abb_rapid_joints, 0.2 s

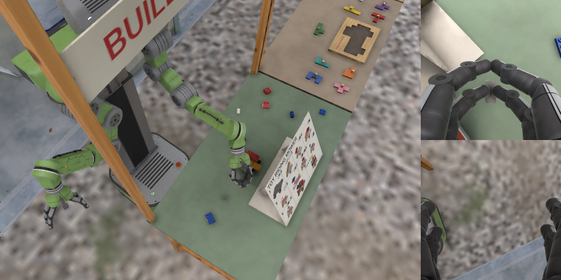R joints 83 -25 36 125 117 164 129, 158 -502 143, 20 -28 -94, -20 -95 24, 126, tips 18 -74 147, 18 74 147, -18 74 147, -18 -74 147. L joints -6 -6 62 48 44 -84 81, 646 52 99, 48 -38 -79, -62 -78 0, 0, tips 18 6 146, 18 -7 146, -18 -9 147, -18 10 147. Torso joints 667. Base. Camera 836 -427 1387, -29 39 -87, 80 60 0
T_ROB_R: MoveAbsJ [83.5,-24.8,36.2,125.1,116.8,163.8,129.5], vmax, fine, tool0;
T_ROB_R: g_MoveTo 126.1;
T_ROB_R: Set_thumb [18.4,-73.8,146.7];
T_ROB_R: Set_index [18.4,73.7,146.7];
T_ROB_R: Set_middle [-18.4,73.7,146.7];
T_ROB_R: Set_ring [-18.4,-73.7,146.7];
T_ROB_L: MoveAbsJ [-6.3,-6.3,62.2,47.6,44.5,-84.4,81.4], vmax, fine, tool0;
T_ROB_L: g_MoveTo 0.0;
T_ROB_L: Set_thumb [18.4,5.9,146.3];
T_ROB_L: Set_index [18.4,-7.0,146.1];
T_ROB_L: Set_middle [-18.4,-8.9,146.8];
T_ROB_L: Set_ring [-18.4,9.6,146.8];
Set_torso [666.9];
Set_base [0.0,0.0,0.0];

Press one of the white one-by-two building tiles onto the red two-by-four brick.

T_ROB_R: MoveAbsJ [83.4,-24.8,36.2,125.2,116.8,163.8,129.5], vmax, fine, tool0;
T_ROB_L: MoveAbsJ [3.0,-4.5,63.0,44.8,60.9,-97.6,64.7], vmax, fine, tool0;
T_ROB_L: Set_thumb [18.4,3.9,145.3];
T_ROB_L: Set_index [18.4,-2.8,144.4];
T_ROB_L: Set_middle [-18.4,-3.0,144.5];
T_ROB_L: Set_ring [-18.4,3.7,144.6];
Set_base [0.1,0.0,0.0];
